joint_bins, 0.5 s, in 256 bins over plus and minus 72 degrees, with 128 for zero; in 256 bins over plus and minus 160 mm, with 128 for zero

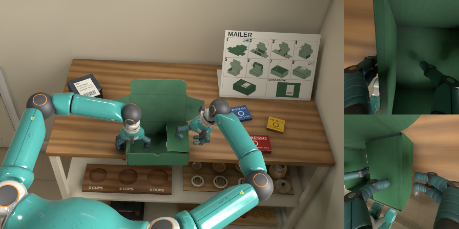R joints 108 76 -62 89 -67 80 -68, 584 -205 73, 4 42 -90, 28 -87 -40, 45, tips 0 -31 130, 12 31 131, -12 31 131. L joints 132 42 -89 94 -85 81 5, 531 -1 19, 14 4 -99, 25 -97 0, 78, tips 0 49 145, 12 -47 147, -12 -47 147. Torso joints 300. Base. Camera -344 -314 1234, 66 12 -74, 23 -97 4

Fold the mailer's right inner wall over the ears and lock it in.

137 120 118 140 102 133 151 74 128 131 127 128 126 127 128 126 127 128 128 128 128 128 128 128 158 128 128 128 128 128 128 128 128 128 128 128 128 128
